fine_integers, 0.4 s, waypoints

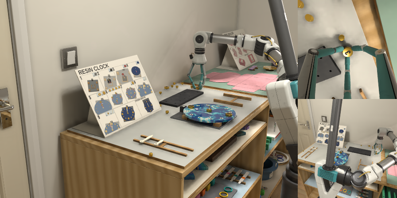R 711 -281 860, 1 0 -100, -79 -62 -1, 26, tips 0 -18 200, 17 10 200, -18 10 200. Base. Camera -316 1467 1418, 60 -74 -30, -78 -63 0
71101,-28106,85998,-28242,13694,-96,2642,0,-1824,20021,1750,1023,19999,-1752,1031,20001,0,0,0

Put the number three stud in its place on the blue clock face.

71114,-28145,86238,-28245,13695,-91,930,0,-708,19585,323,220,19477,-328,122,19480,-19,12,0
